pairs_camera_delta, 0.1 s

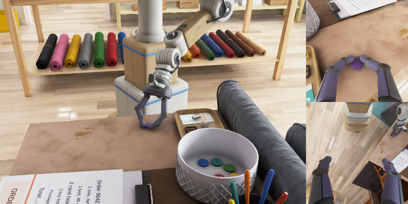R -292 -431 963, 0 87 50, 59 40 -70, 126, tips 0 -74 146, 0 74 147. L -17 68 940, -28 91 -30, -93 -18 33, 13, tips 0 15 146, 0 -14 147. Camera 538, 0 -87 -49

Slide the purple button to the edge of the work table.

R: position x=+0 y=+0 z=+0 rotation rx=-0.1 ry=+0.0 rz=+0.1 | L: position x=-3 y=-13 z=+24 rotation rx=-0.1 ry=+0.0 rz=-0.1 grip=-1 thumb thumb_x=+0 thumb_y=+0 thumb_z=+0 index index_x=+0 index_y=+0 index_z=+0
